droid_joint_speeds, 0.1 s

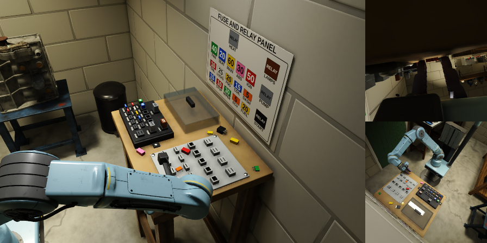R joints 42 44 30 84 -10 101 22, 553 -90 864, -21 74 -64, -96 -27 0, 24. Torso joints 353. Base. Camera 425 -567 1509, 31 71 -63, 92 -40 0

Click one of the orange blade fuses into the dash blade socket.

[0.00, 0.00, 0.00, 0.00, 0.00, 0.00, 0.00, 1.00, 0.000, 0.000, 0.000, 0.00]
